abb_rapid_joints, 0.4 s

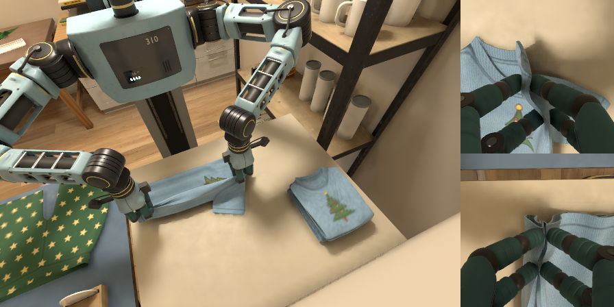R joints 73 49 -85 111 -103 87 65, 433 -174 60, 0 0 -100, -100 6 0, 1, tips 18 -1 129, 19 16 129, -19 9 129, -19 -7 128. L joints 101 37 -117 104 -86 68 61, 452 136 61, 0 0 -100, 100 -6 0, 0, tips 18 -2 130, 19 -18 129, -19 1 128, -19 18 129. Torso joints 652. Base. Camera 797 -22 643, -58 22 -78, 43 90 -7
T_ROB_R: MoveAbsJ [73.4,49.4,-85.0,111.0,-102.9,86.9,64.9], vmax, fine, tool0;
T_ROB_R: g_MoveTo 0.8;
T_ROB_R: Set_thumb [18.4,-1.1,129.3];
T_ROB_R: Set_index [18.6,15.9,129.3];
T_ROB_R: Set_middle [-18.6,9.4,128.5];
T_ROB_R: Set_ring [-18.6,-6.5,127.9];
T_ROB_L: MoveAbsJ [101.1,36.7,-116.9,104.2,-86.1,68.4,61.2], vmax, fine, tool0;
T_ROB_L: g_MoveTo 0.2;
T_ROB_L: Set_thumb [18.2,-2.0,129.5];
T_ROB_L: Set_index [18.6,-18.4,129.5];
T_ROB_L: Set_middle [-18.6,1.0,128.4];
T_ROB_L: Set_ring [-18.6,17.5,129.0];
Set_torso [651.9];
Set_base [0.0,0.0,0.0];

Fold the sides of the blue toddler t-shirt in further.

T_ROB_R: MoveAbsJ [76.0,52.1,-82.5,117.7,-99.3,91.0,68.4], vmax, fine, tool0;
T_ROB_R: g_MoveTo 0.0;
T_ROB_R: Set_thumb [18.4,23.6,111.6];
T_ROB_R: Set_index [18.6,-22.1,103.8];
T_ROB_R: Set_middle [-18.6,-24.6,103.4];
T_ROB_R: Set_ring [-18.6,26.1,102.8];
T_ROB_L: MoveAbsJ [105.5,40.3,-115.2,111.2,-84.2,71.9,63.9], vmax, fine, tool0;
T_ROB_L: g_MoveTo 0.0;
T_ROB_L: Set_thumb [18.3,-26.9,110.6];
T_ROB_L: Set_index [18.6,20.4,105.3];
T_ROB_L: Set_middle [-18.6,33.6,99.6];
T_ROB_L: Set_ring [-18.6,-17.9,107.0];
